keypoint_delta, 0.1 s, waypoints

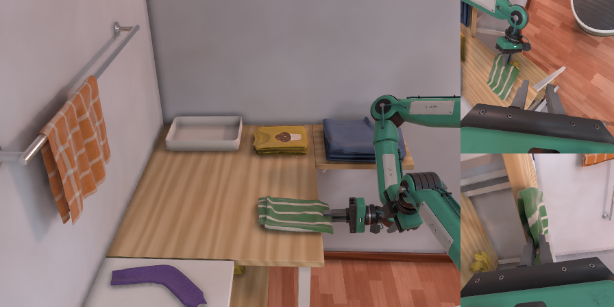R 257 1027 1290, -99 5 12, -5 -100 1, 9. L 372 854 1036, -12 86 49, 19 51 -84, 33. Base. Camera 1807, -3 51 86, 100 6 0

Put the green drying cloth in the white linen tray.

R502499501499494499500504498 L498501499502499501503499501 B499500500
